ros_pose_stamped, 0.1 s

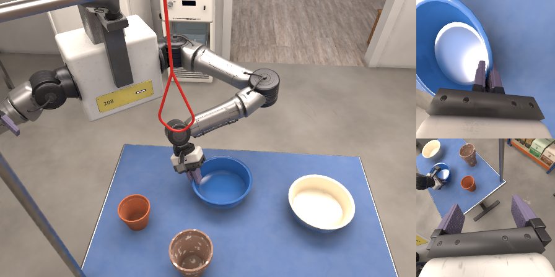R 310 -388 338, 73 38 -57, 42 -90 -6, 94. L 459 80 47, 50 8 -86, -57 -73 -39, 7. Base. Camera 1053 -220 924, -60 35 -72, 51 86 0
right_pose: {position: {x: 0.3098, y: -0.3879, z: 0.3381}, orientation: {x: -0.868, y: -0.180, z: -0.446, w: 0.125}}
right_gripper: {position: 0.0940}
left_pose: {position: {x: 0.4585, y: 0.0802, z: 0.0474}, orientation: {x: -0.900, y: 0.347, z: -0.229, w: 0.130}}
left_gripper: {position: 0.0067}
base: {forward: 0.0000, left: 0.0000, turn_left: 0.000}

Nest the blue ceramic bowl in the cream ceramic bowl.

right_pose: {position: {x: 0.3099, y: -0.3880, z: 0.3381}, orientation: {x: -0.868, y: -0.180, z: -0.446, w: 0.125}}
left_pose: {position: {x: 0.4589, y: 0.0810, z: 0.0634}, orientation: {x: -0.899, y: 0.348, z: -0.231, w: 0.135}}
left_gripper: {position: 0.0000}
base: {forward: -0.0001, left: -0.0002, turn_left: 0.000}
